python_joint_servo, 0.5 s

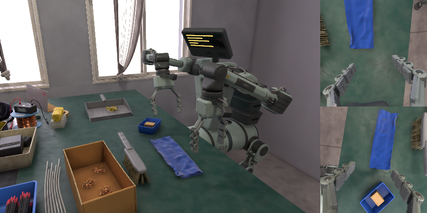R joints 104 -3 -87 76 104 -73 -4, 501 248 889, 4 38 -93, 100 -9 0, 99. L joints 81 73 -55 76 80 -114 -82, 508 564 881, 0 0 -100, -99 -13 0, 99. Torso joints 238. Camera 928 1109 1244, -39 -86 -32, -91 41 0
right.servo_j([1.812, -0.059, -1.519, 1.328, 1.822, -1.277, -0.076])
right.gripper.move(0.099)
left.servo_j([1.406, 1.274, -0.958, 1.328, 1.404, -1.997, -1.435])
left.gripper.move(0.099)
torso.move(0.238)

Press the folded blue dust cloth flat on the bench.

right.servo_j([1.953, 0.067, -1.500, 1.496, 1.931, -1.448, 0.053])
right.gripper.move(0.112)
left.servo_j([1.898, 1.337, -1.459, 1.279, 1.513, -2.010, -1.400])
left.gripper.move(0.112)
